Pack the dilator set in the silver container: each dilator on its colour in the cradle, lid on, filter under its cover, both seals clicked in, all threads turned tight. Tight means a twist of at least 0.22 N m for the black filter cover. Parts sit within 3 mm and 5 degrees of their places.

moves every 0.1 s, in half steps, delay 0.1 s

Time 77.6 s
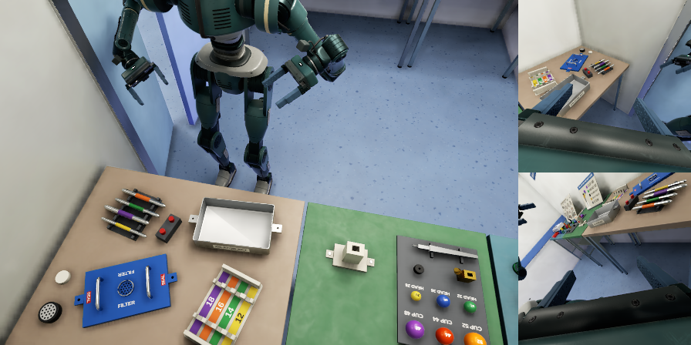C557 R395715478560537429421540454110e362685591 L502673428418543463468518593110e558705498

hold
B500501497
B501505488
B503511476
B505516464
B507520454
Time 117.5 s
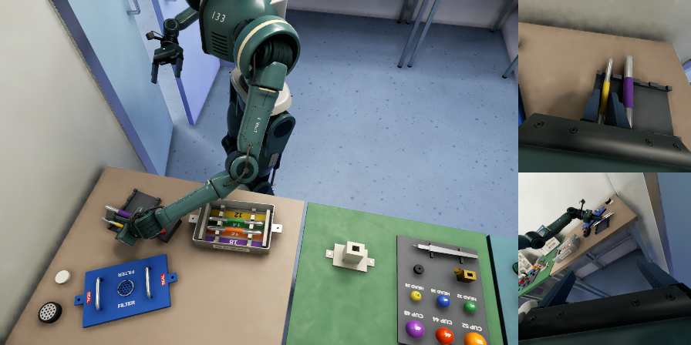C557 R403715496496537407410540520110e455685602 L382748357434570529539499592011e481695380

hold
hold
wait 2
L500486500
L502472500
L512450500
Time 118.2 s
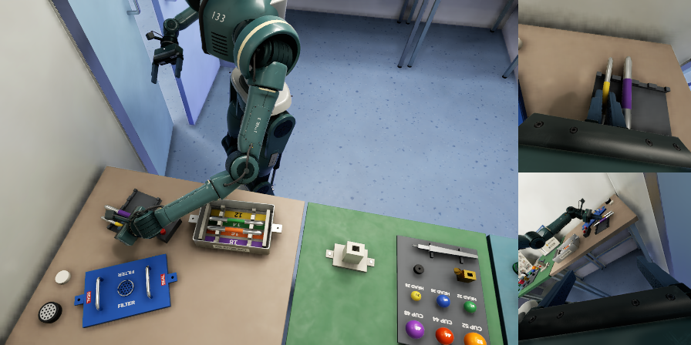C557 R403715496496537407410540520110e455685602 L382745357434570528539499592010e482695380

L526436504500498500500e546498484
L552442506502494500500
L578458510504492500500
L594476510506492500500
L600486512506492500500
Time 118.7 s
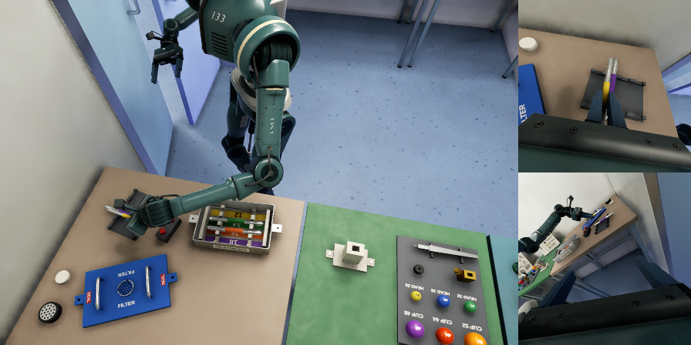C557 R403715496496537407410540520110e455685602 L398732359433570526533497594010e504694375

L602492512504492500500
L602492514504492498500
L602492514506492498500e606458508
L602492512506490500500e604452514
L600492512504490500500e596462528
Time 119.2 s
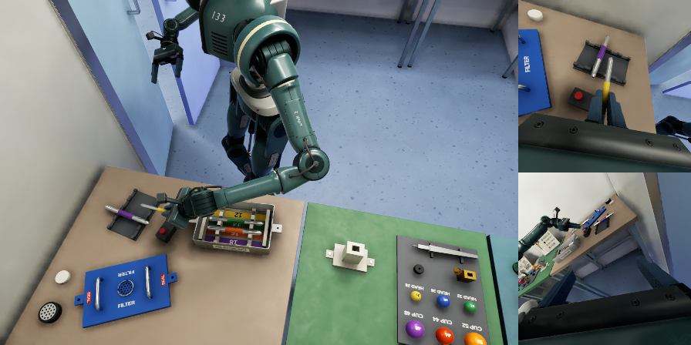C557 R403715496496537407410540520110e455685602 L427729362431569523525493597010e534683376

L598492512504492498500e586484546
L600494510504492498500e582496562
L602496510504490498500
L604500510504490500500
L604506508504492500500
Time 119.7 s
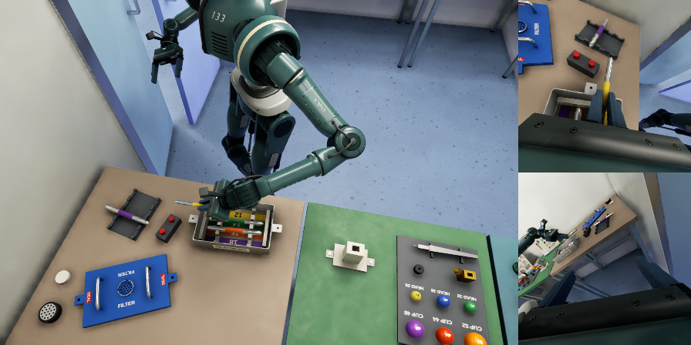C557 R403715496496537407410540520110e455685602 L454727366430569519516489598010e556681393

L598514508504492498500
L588520508504492498500e532522584
L564518506e516528568
L538514502
L518508500500498500500
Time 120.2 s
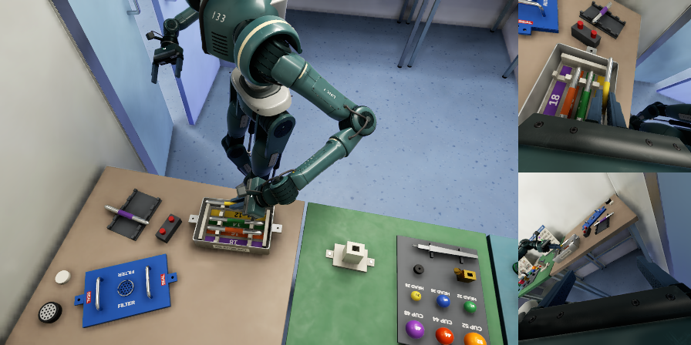C557 R403715496496537407410540520110e455685602 L474731368430569517511487598010e565684411

hold
L502502500
hold
hold
hold
L500508502
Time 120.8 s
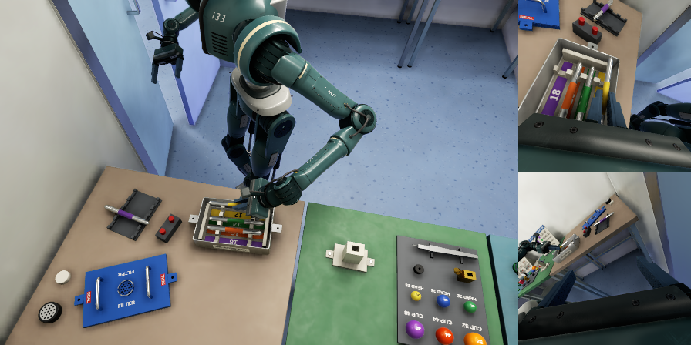C557 R403715496496537407410540520110e455685602 L474732368430569517511487599010e565684412

L500520502
L500536500
L500544500
L500542500
L502532500
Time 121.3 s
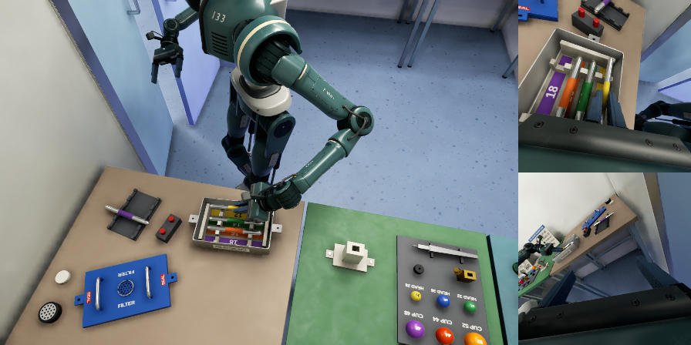C557 R403715496496537407410540520110e455685602 L474740369430569517511486598010e563687413

L500520500
L500514500
L500508500
L500504500500500500510
L500502500500500500505
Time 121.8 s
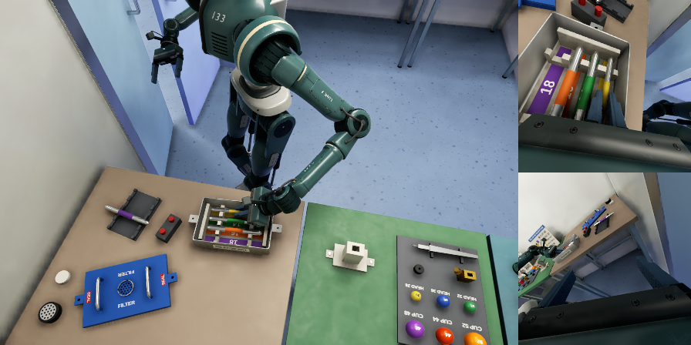C557 R403715496496537407410540520110e455685602 L474744369430569517511487599012e562689413

hold
hold
hold
hold
L500486500
L500470500
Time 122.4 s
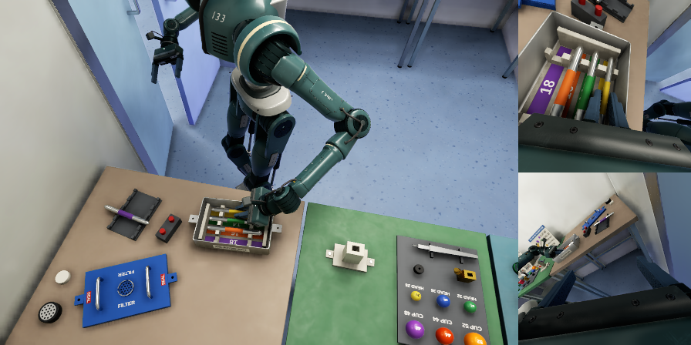C557 R403715496496537407410540520110e455685602 L474743369430569517511487599015e562688413

L500448502
L494434500500502500514
L474444500
L450464500500504500500
L422486498498506502500
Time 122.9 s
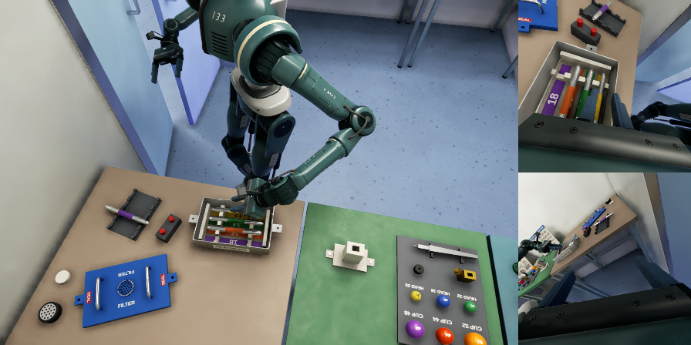C557 R403715496496537407410540520110e455685602 L467730369430569518513487598029e563684408

L404502498496508502500
L396508496496508500500
L394510496496508500500
L394510498494508502500
L394510498494508502500e418524446
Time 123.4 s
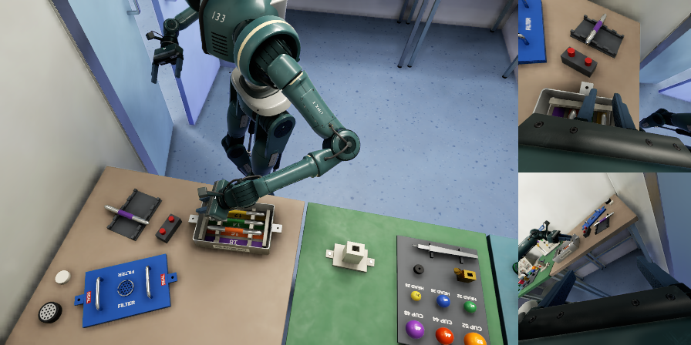C557 R403715496496537407410540520110e455685602 L441732368431569521520491597029e547687388

L394508498496508502500e408534460
L394508498496508502500e402538470
L394510498496508502500e398538480
L392510498496508502500e392536490
L392510498496508502500e388530496
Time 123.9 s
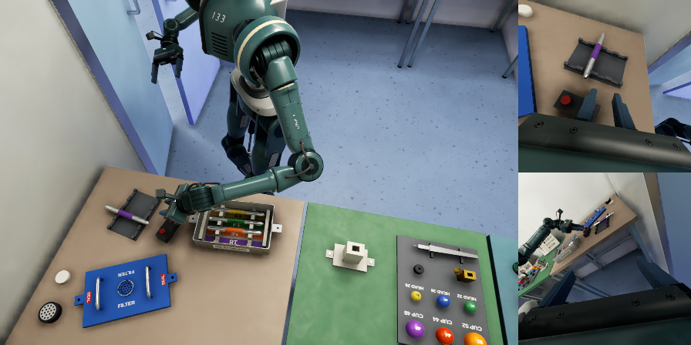C557 R403715496496537407410540520110e455685602 L412734367432570524528495596029e520696380

L394510498494508502500e388522500
L400510498494508500500
L410508500496508500500
L436506500
L462504502498502502500
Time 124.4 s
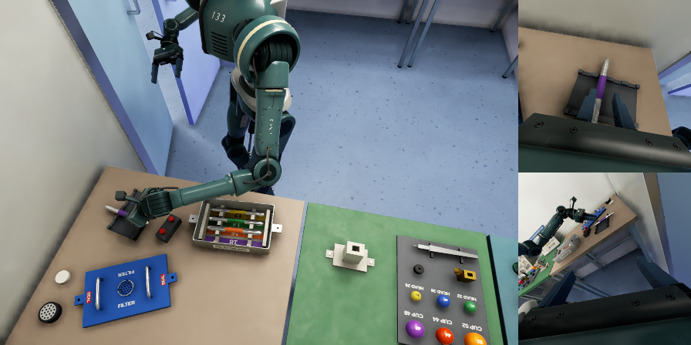C557 R403715496496537407410540520110e455685602 L387737367434570526535498594029e493699381

L484502500
L494500498
L498500500500500500500
hold
L500500500
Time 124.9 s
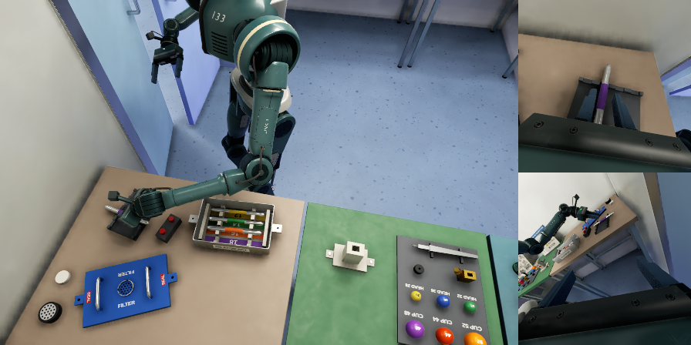C557 R403715496496537407410540520110e455685602 L385737367433570526535499594029e491699381

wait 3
L496508502
L490518504500502500500
L486532506
L488540504500502500500
L492536502
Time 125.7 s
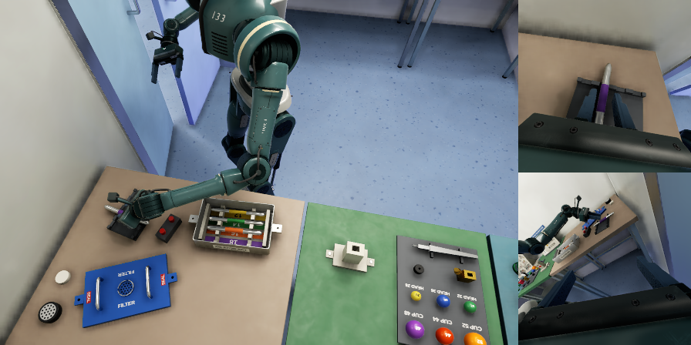C557 R403715496496537407410540520110e455685602 L383742368434570527536499593029e488700383

L498526500
hold
L500504502
hold
L500500500500500500471
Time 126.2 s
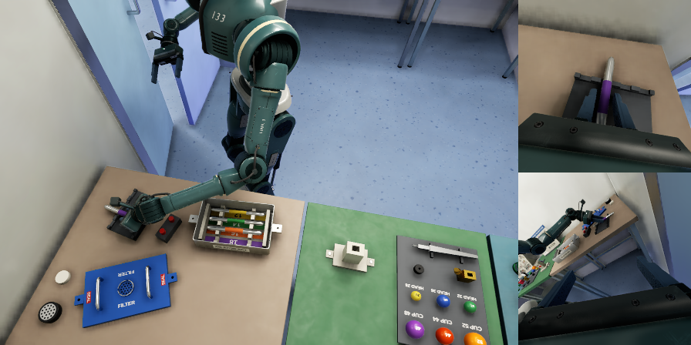C557 R403715496496537407410540520110e455685602 L382747368434570527537499593029e487701384

hold
hold
hold
hold
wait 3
L500488500
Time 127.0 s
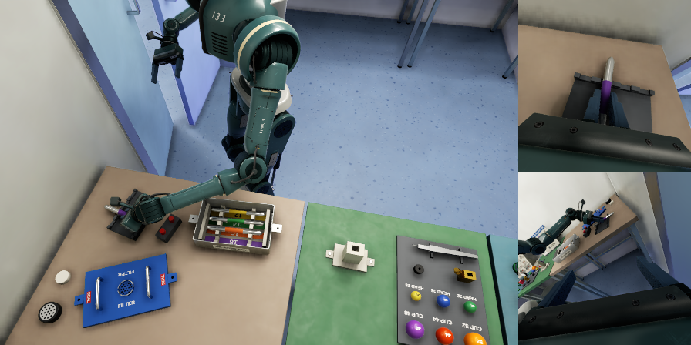C557 R403715496496537407410540520110e455685602 L383747368434570527537499593016e487701384

L502474500
L512458496
L530450492498498500500
L556460486498494502500e564498486
L580476480498494502500e584500490
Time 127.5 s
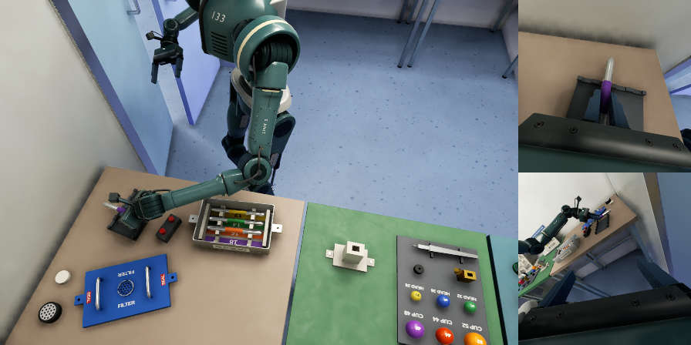C557 R403715496496537407410540520110e455685602 L387738366433570525535500594016e496699381

L592484476498492502500
L596484476496492500500
L596486476496492500500
L596486474498492502500
L598486474496492502500
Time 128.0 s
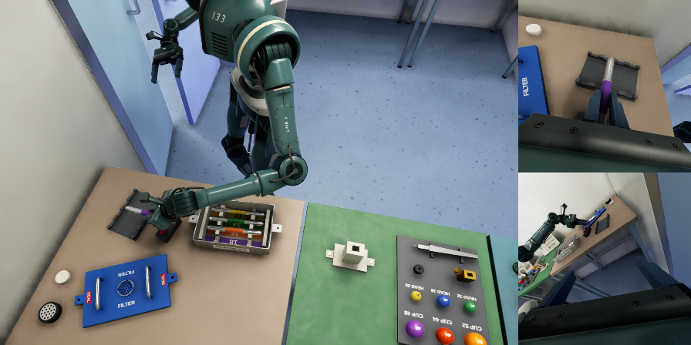C557 R403715496496537407410540520110e455685602 L413733360431570518528503596016e523693379

L598486474496492500500e590462512
L596486476496492500500
L596488474496492500500
L596488474496492500500
L598490474498490502500
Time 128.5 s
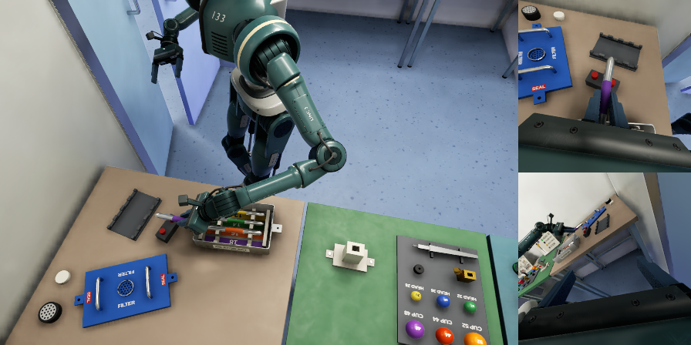C557 R403715496496537407410540520110e455685602 L439729353429570509520507598016e546683385

L600498472498490502500
L598506472496492500500
L590514476496494500500
L580518478498494500500
L558516484
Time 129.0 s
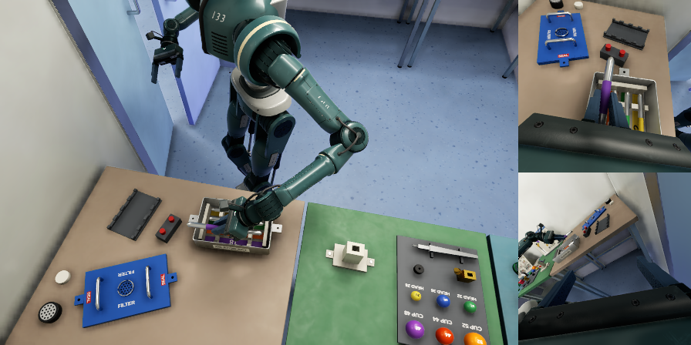C557 R403715496496537407410540520110e455685602 L465729346428569502513511599016e558684399

L534512490500498500500
L514506496
L506502500500498500500
hold
hold
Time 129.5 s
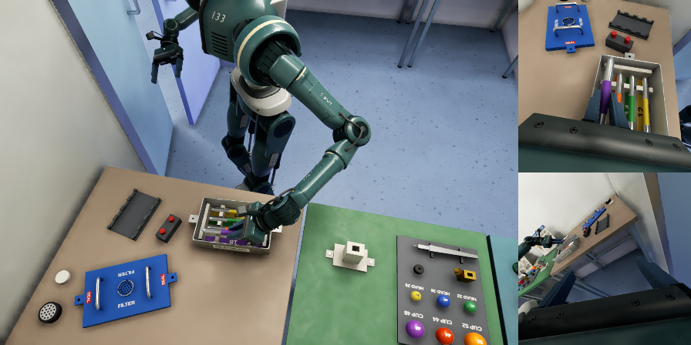C557 R403715496496537407410540520110e455685602 L472731345428569501511511599016e559685401

hold
L500510498
L502522498
L502536500
L500544500
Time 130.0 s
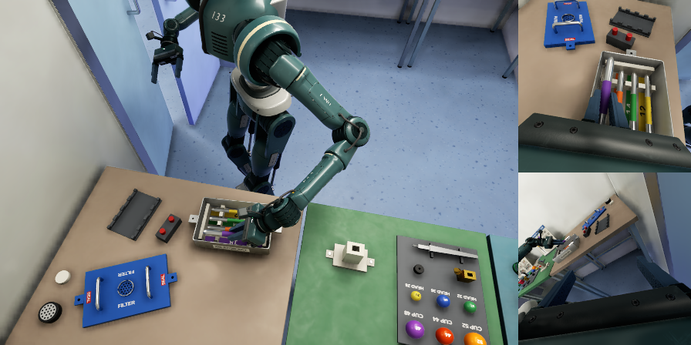C557 R403715496496537407410540520110e455685602 L472737345428569501511511599016e558686402

L500542500
L500532500
L500520502
L500512500
L500508500
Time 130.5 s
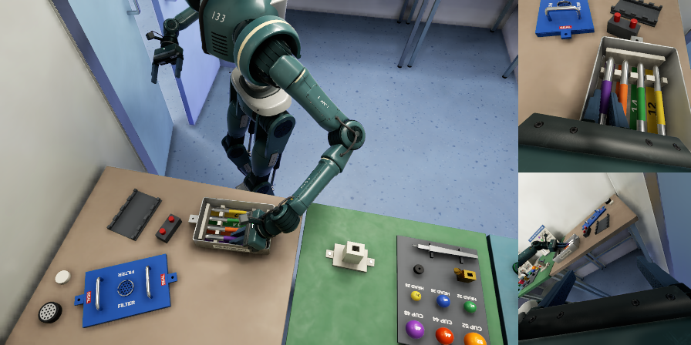C557 R403715496496537407410540520110e455685602 L472744345428569500511511599016e556689402

L500504500500500500510
L500502500500500500505
hold
hold
hold
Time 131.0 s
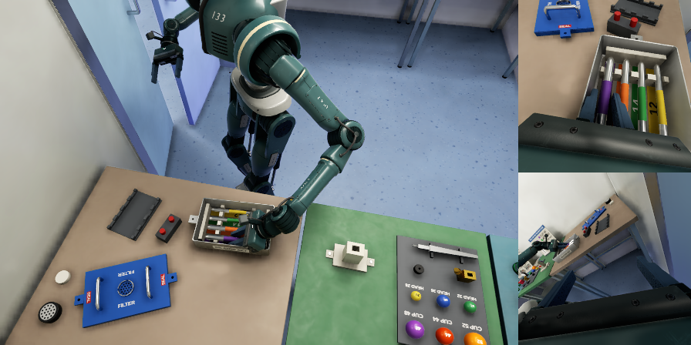C557 R403715496496537407410540520110e455685602 L472744345428569501511511599025e556689402

hold
hold
hold
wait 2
L500488500
L500472500
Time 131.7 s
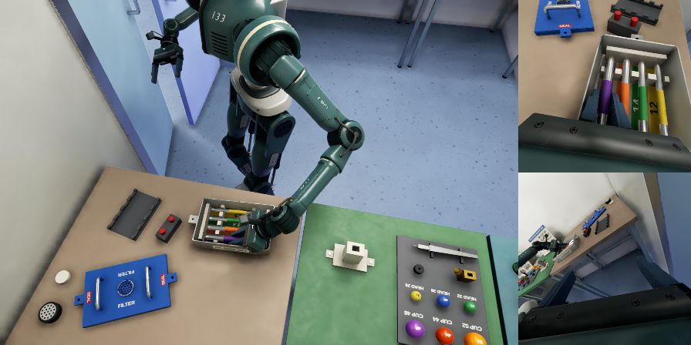C557 R403715496496537407410540520110e455685602 L472744345428569501511511599021e556689402

L500446502
L500426500500500500540
L492424496500498500540
L480438492500494500539
L456466480502490502500
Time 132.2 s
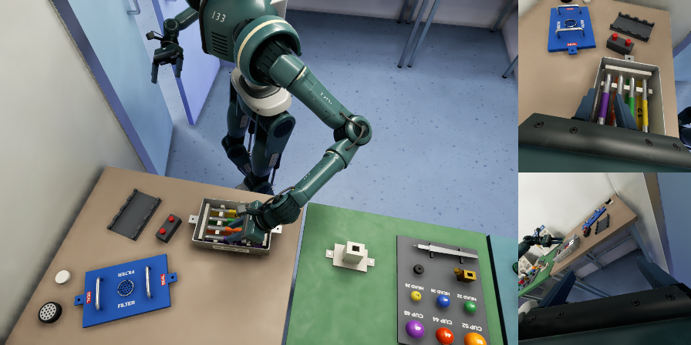C557 R403715496496537407410540520110e455685602 L469726343428569498508511599047e560683400

L432492468502486504500
L414506460504480504500
L408512458504478506500e446508444
L404514456504478506500e438510446
L404514456504476506500e430512448
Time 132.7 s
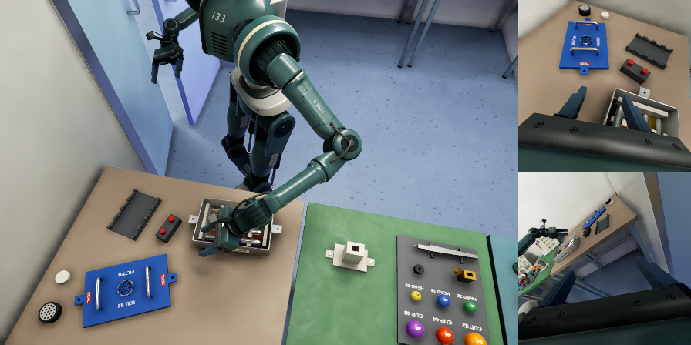C557 R403715496496537407410540520110e455685602 L447728333426567489491507599064e547684385

L404514454502476504500e424518456
L406516454502476504500e416530468
L406514454504476506500e406540480
L404516456504478506500e398544490
L404516456502478504500e390540496
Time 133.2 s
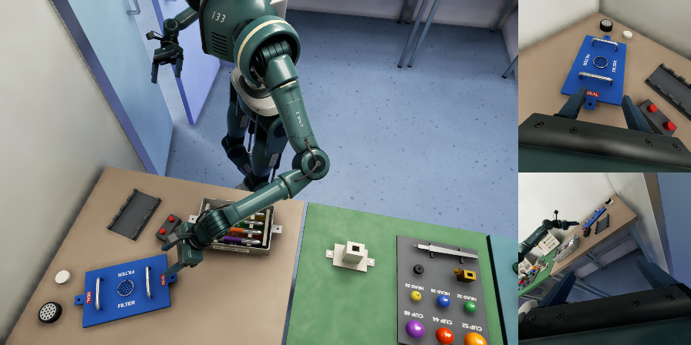C557 R403715496496537407410540520110e455685602 L422732321427564475470503595064e523692377

L404516456502478504500
L410514460504478504500
L418512466504480504500
L442510476502486502500
L464508486500492502500
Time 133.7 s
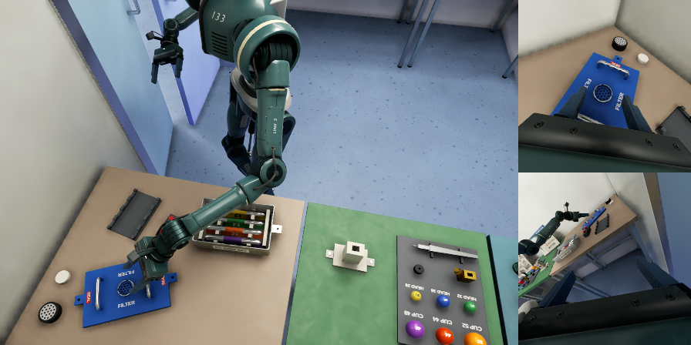C557 R403715496496537407410540520110e455685602 L400735311431563464453500588064e496696378

L484504494
L494502500
hold
hold
hold
L494510496
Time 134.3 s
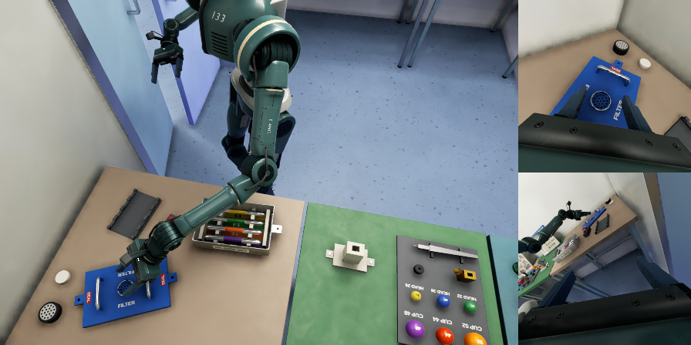C557 R403715496496537407410540520110e455685602 L398736310431562463452500588064e493696378

L486520492
L484534492
L488544494500498500500
L494538496
L498522498
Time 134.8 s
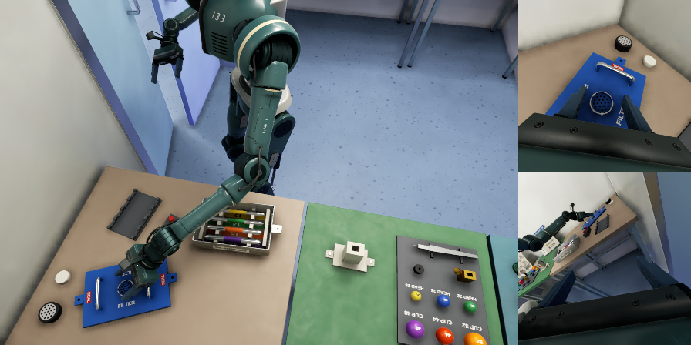C557 R403715496496537407410540520110e455685602 L395744308431562462451499587064e486696379

L500510500
L500506500
hold
hold
L500500500500500500460
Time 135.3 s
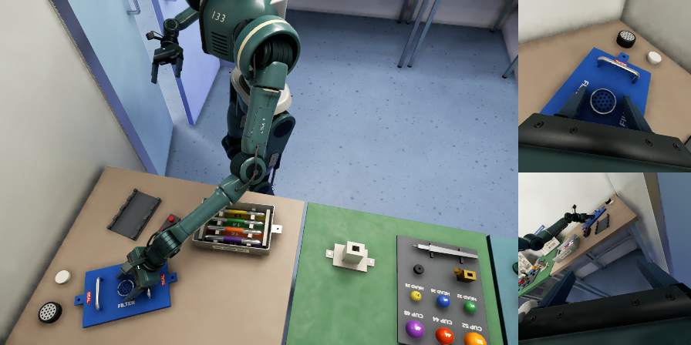C557 R403715496496537407410540520110e455685602 L395746308432562462451500587064e485696380

L500500500500500500460
L500500500500500500460
L500500500500500500460
L500500500500500500490
L500500500500500500490
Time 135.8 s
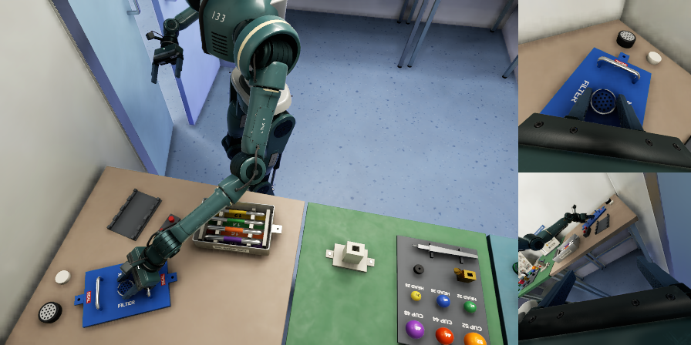C557 R403715496496537407410540520110e455685602 L395746308432562462451500587045e485696380

L500500500500500500490
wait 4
L500488500
L502472502
L508444504500502500500
L518428510
L538426522500506502500
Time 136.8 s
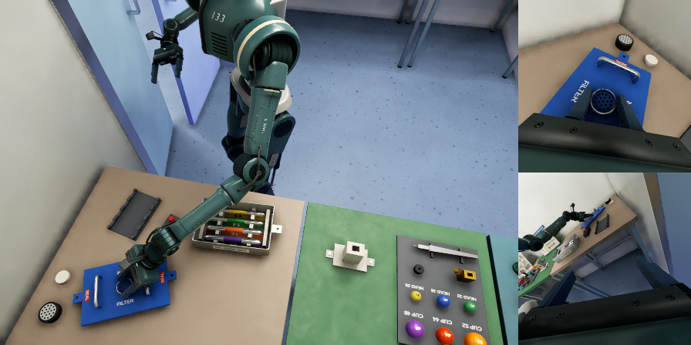C557 R403715496496537407410540520110e455685602 L396736309432563463452500588045e492695377

L560440538500508502500e592504496
L578464546500510500500
L584484552500512500500
L586496554500514500500
L588500556500512502500
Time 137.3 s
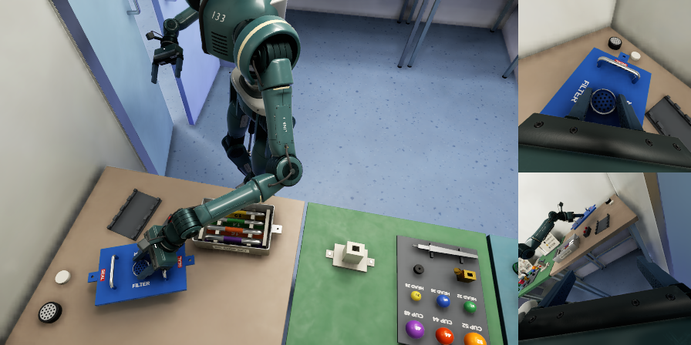C557 R403715496496537407410540520110e455685602 L414728320429563469459499591045e520693378

L588500556500512502500
L588500554500512500500e598466526
L588498552500512500500e590468532
L588500554500512500500
L588500554500512500500
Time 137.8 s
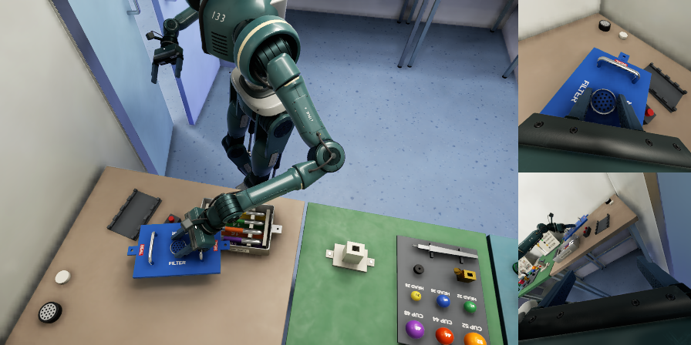C557 R403715496496537407410540520110e455686602 L438728335425563477470499595045e547685386

L590500552500512500500
L590500550500512502500
L588500550500512502500
L584500548498510500500e548502586
L574500542498508500500e530518588
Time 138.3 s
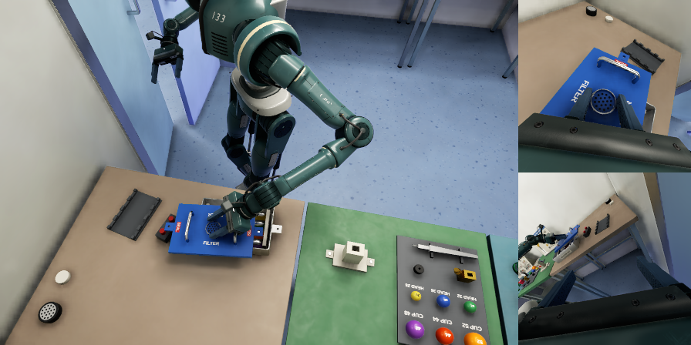C557 R403715496496537407410540520110e455685602 L462728350423562486481499598045e564682406

L554500528500506500500e514522570
L534500516e504518544
L516500506e498516526
L506500502500500502500e494516516
L502498500e496510508
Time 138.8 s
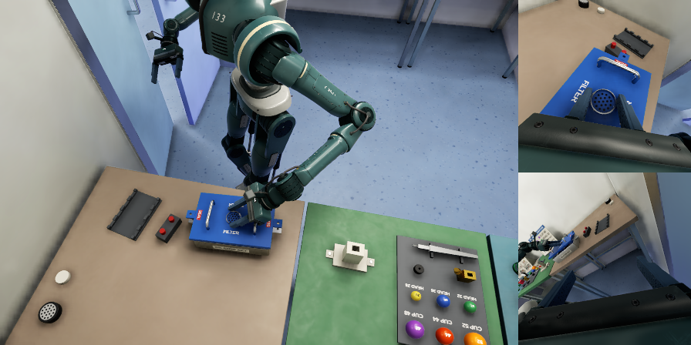C557 R403715496496537407410540520110e455685602 L472728356423562489485499599045e565687417

hold
hold
hold
L498510502
L498520502500500498500
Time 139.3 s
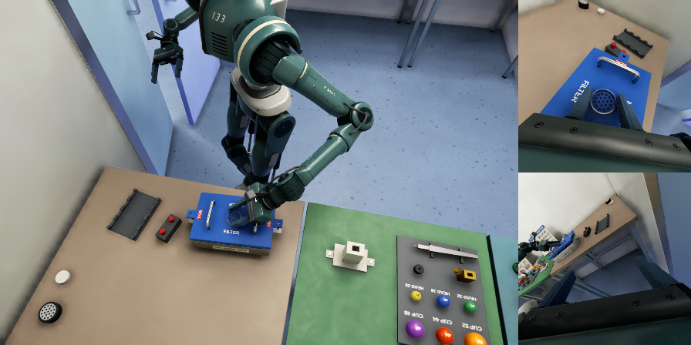C557 R403715496496537407410540520110e455685602 L472729356422562489485499599045e565687418

L498522500
L500520500
L500518500
L500516502
hold
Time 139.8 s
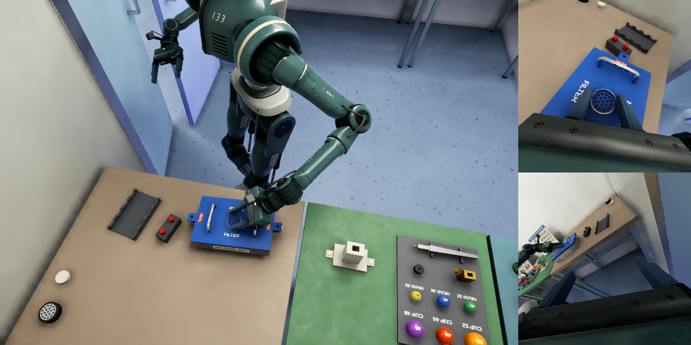C557 R403715496496537407410540520110e455685602 L472734356423562489485499599045e563689418

hold
hold
L500504500
L500502500500500498512
hold
hold
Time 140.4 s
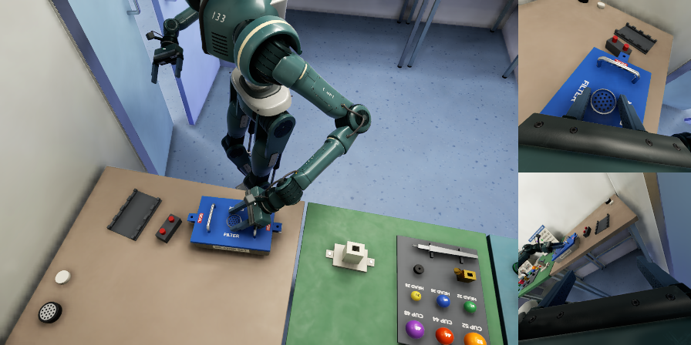C557 R403715496496537407410540520110e455685602 L472734356423563489486499599057e563689418

hold
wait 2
L500492500
L500480500
L500462498500496500500
L502450496500492502500
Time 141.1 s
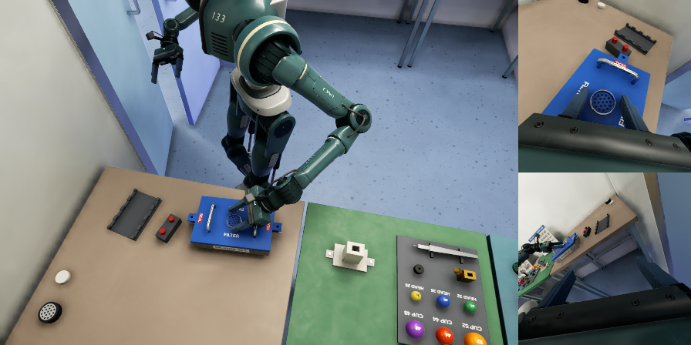C557 R403715496496537407410540520110e455685602 L472731356423563489485499599057e565687417

L502452494500486504500e502504518
L502460490500480504500e492522530
L502464486498474504500e492520530
L502464484498470504500
L504470484498472506500
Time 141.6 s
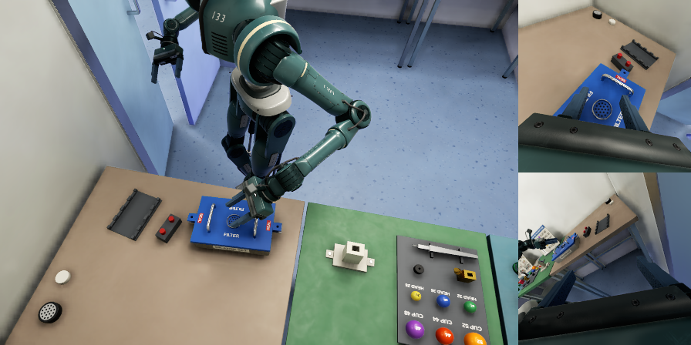C557 R403715496496537407410540520110e455685602 L472719353425561474467499594057e564690423

L504474486498476504500
L502482492500482502500
L500488496500490502500
L500494496500496502500
hold
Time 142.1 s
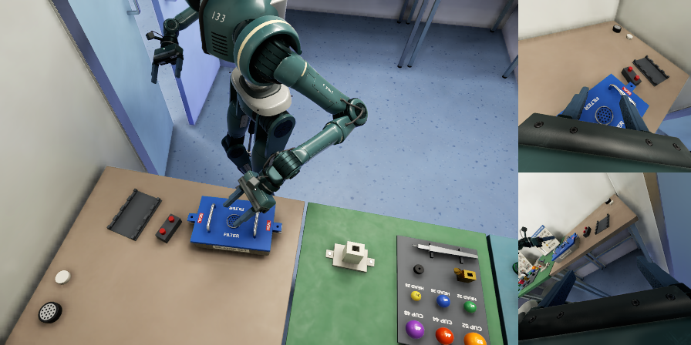C557 R403715496496537407410540520110e455685602 L473714351428558461452499588057e563692426

hold
hold
B500500502
B501501507
B502503515
L500502500 B502505524
